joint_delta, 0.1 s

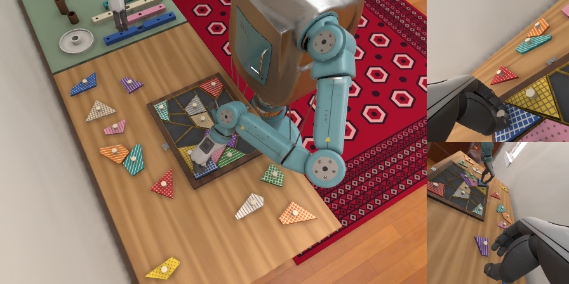R joints 66 78 -55 105 110 -67 -44, 448 -339 182, 0 0 -100, 42 91 0, 25, tips 15 27 124, 21 67 125, 4 66 125. L joints 51 53 -69 129 21 -88 83, 440 219 43, -1 0 -100, -97 -23 0, 7, tips 15 -34 125, 22 -57 126, 4 -55 125. Torso joints 287. Base. Camera 614 622 986, -22 -42 -88, -87 49 -1

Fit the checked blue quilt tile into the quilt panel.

R500500500500500500500501t500500500i500500500m500500500 L498498500498498497504493t501494499i499506498m500501500 B500500500
